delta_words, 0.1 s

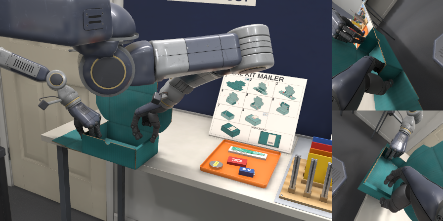R -44 456 1025, -1 100 0, -86 -1 51, 36, tips 15 21 124, 24 72 125, 7 72 125, -10 40 66, -21 39 59. L -245 522 1110, 7 98 16, -89 -1 45, 0, tips 18 -42 123, 24 -57 125, 4 -55 124, -10 -43 56, -22 -42 51. Base. Camera 1344, 2 33 94, 100 -5 0

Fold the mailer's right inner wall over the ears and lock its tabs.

R left 4 up 8 away 3 tipright 1 open 5t500497500i500503500m500503500r500500500l501500500 L right 0 open 1t499501500i500500499m502498500r501501500l501501501 B500500500
